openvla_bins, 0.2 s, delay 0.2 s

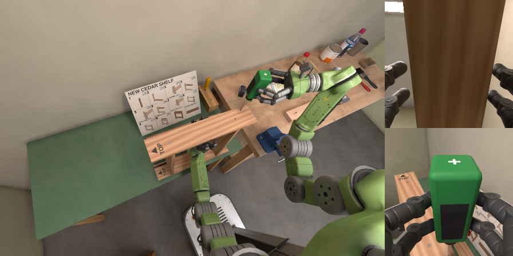R 230 -140 609, -98 5 21, 4 -92 40, 34, tips 19 -21 144, 18 29 147, -18 28 147, -18 -22 143. L 48 15 699, 11 -43 -90, -40 -85 35, 99, tips 19 57 147, 18 -57 147, -18 -58 147, -18 58 147. Base. Camera 1035, 11 -43 -90

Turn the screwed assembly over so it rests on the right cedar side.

143 107 118 130 129 140 39 128 128 128 128 128 128 128 128 128 128 128 128 128 128 128 128 128 128 200 128 128 128 128 128 128 128 128 128 128 128 128 128 128 128
